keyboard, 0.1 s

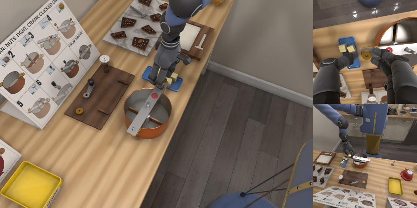R 83 784 623, 0 100 0, -60 0 -80, 36, tips 0 -30 176, 15 29 178, -15 28 178. Camera 901, 6 84 54, 100 -7 0

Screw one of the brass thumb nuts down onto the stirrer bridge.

> a1 q10 x1
